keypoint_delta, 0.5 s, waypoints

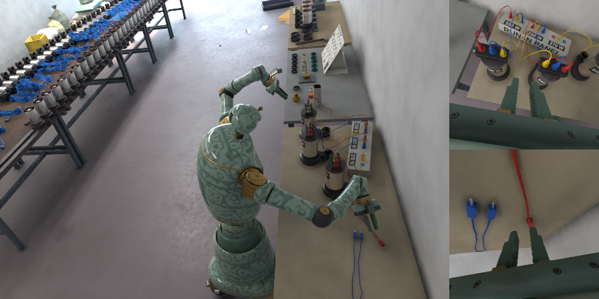R 459 1371 1042, 17 75 -64, 96 1 27, 20. L 177 1041 1768, 64 77 -9, -14 -1 -99, 20. Base. Camera 1428, -10 61 79, 99 17 0

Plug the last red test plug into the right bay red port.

R517565470519458465518457468 L500500500 B500500500
